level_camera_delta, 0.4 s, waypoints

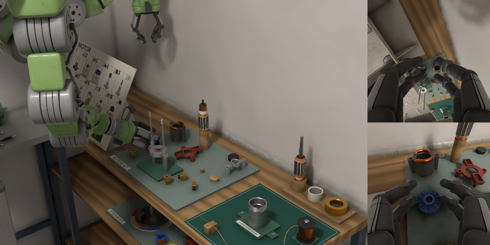R -144 884 1598, 79 50 36, 42 0 -91, 41, tips 18 -29 146, 18 28 146, -18 30 146, -18 -30 147. L -150 589 1783, 0 100 0, 98 0 19, 21, tips 18 19 147, 18 -18 146, -18 -18 147, -18 18 147. Base. Camera 927, -2 46 89, 100 5 0

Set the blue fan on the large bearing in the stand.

R500441500498500504501t500500500i500501500m500495500r500505499 L500500500500500500500i500500500m500500499r500500500 B500500500
